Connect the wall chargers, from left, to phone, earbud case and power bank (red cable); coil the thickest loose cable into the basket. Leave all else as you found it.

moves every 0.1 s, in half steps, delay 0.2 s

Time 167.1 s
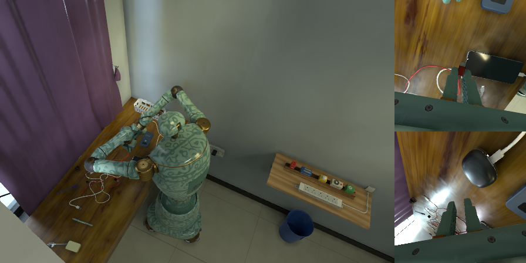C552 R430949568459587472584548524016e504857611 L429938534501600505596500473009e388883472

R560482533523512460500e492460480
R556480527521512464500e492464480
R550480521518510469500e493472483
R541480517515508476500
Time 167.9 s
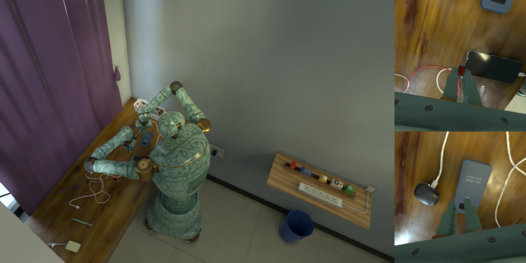C552 R449942578498600499598502518016e502844605 L429938534501600505596500473009e388883472

hold
R502500501 L502500501
R504506505 L504504506
R507514508 L505508516
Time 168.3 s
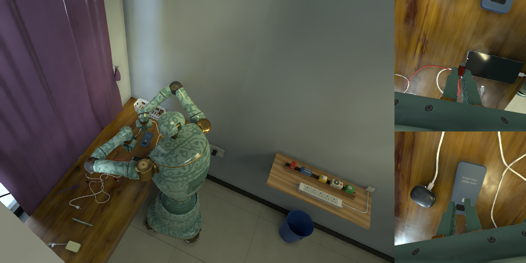C552 R450942578500600500598500518016e502843604 L429938534501600505596500473009e388883472

R515526514 L508516529
R521536520e514532525 L510522541
R522542523e519542532 L514526548
R520542522e517546529 L515526550
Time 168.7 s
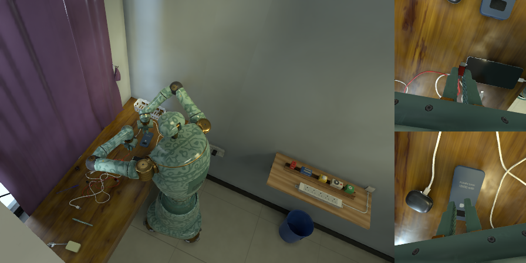C552 R453949582500600500598500518016e504847608 L431942542501600504596500473009e390886478

R515538514e513542523 L513526549502498501500
R510536507500500500500e509544518 L513528549
R504526505e505534512 L514526548
R502514501e506526510 L513524545
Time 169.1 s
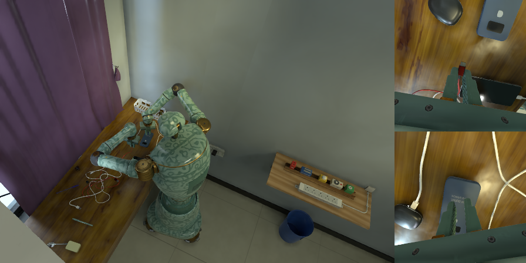C552 R456956585500600500598500518016e507857613 L433947551501600504597500474009e394890488

R501504498e501510503 L510518532
R501502498e500502500 L507510522
L503504511
hold
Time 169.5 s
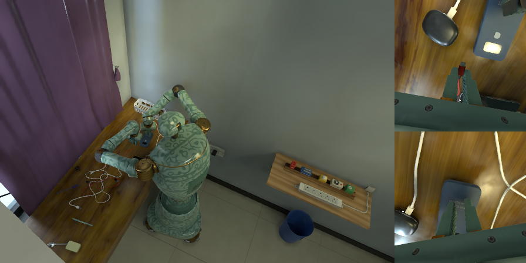C552 R456959585500600500598500518016e507860614 L435952559501600505597500474009e397893495

hold
L501498498
hold
R500504500
R500510500
R500514500
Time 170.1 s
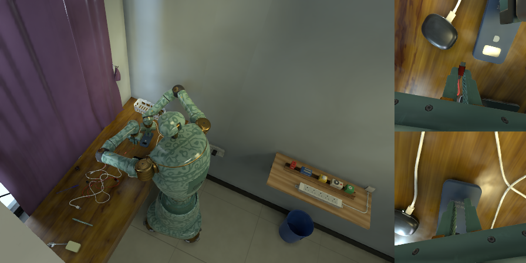C552 R456959585500600500598500518016e507861614 L435952559501600505597500474009e398894495

R501514498
R503516499
R503518499
R503520499
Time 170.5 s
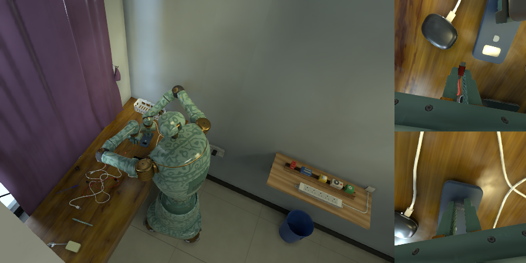C552 R456960585500600500598500517015e507862614 L435952559501600505597500474009e398893495

R503522499
R502522496
hold
R501522494
R500522491
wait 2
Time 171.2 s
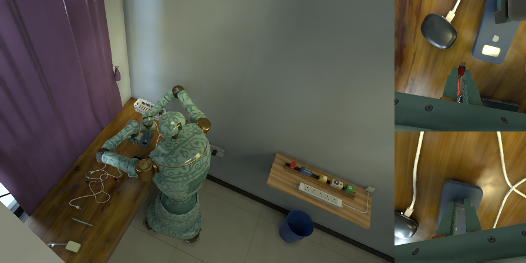C552 R456960584500600500598501518015e506862614 L436952559501600505597500474009e398894495

hold
L507504495
L515508488
L525514482
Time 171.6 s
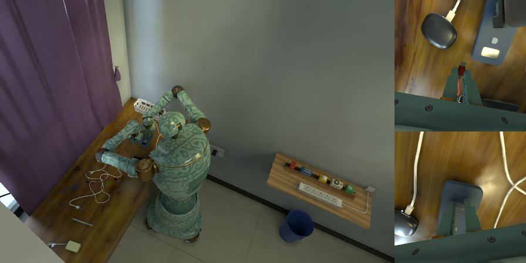C552 R455960584500600500598500518015e506862613 L436952559501600505597500474009e398894495

L532518476498498499500
L536520474
L534522477e507522499
L525526486
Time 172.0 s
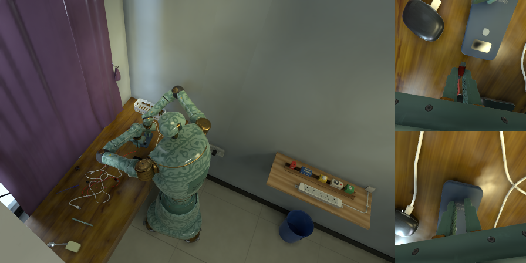C552 R455960584500600500598501518015e506862613 L443955554501600505597500475009e398896494

L513526496
L505522503
L502518505
hold
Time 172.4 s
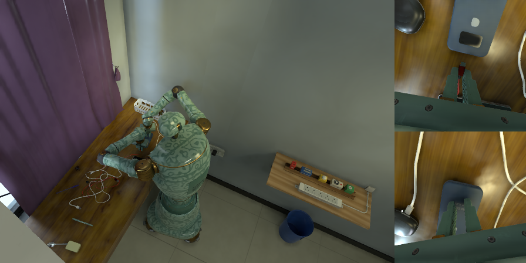C552 R455960584500600500598501518015e506862614 L447961552501600504597500475009e400900494

hold
hold
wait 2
L498502504
hold
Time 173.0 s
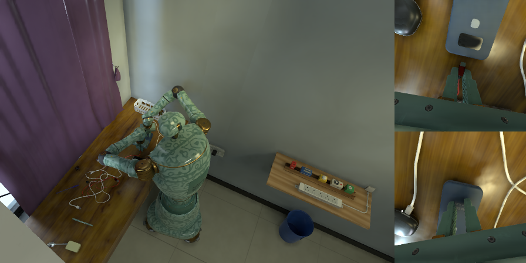C552 R455960584500600500598501518015e506862614 L447962552501600504597500475009e400901495

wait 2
L498502499
L497504501
L499506502
L499506502
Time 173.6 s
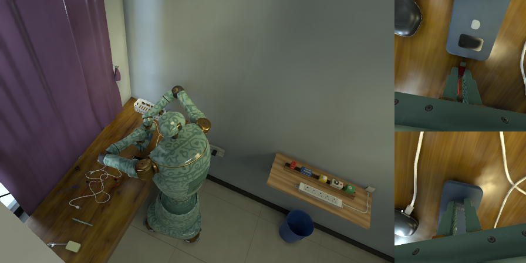C552 R455960584500600500598501518015e506862614 L446962552501600504597500475009e400902494

L500508500
L500508500
L499508502
L499500502
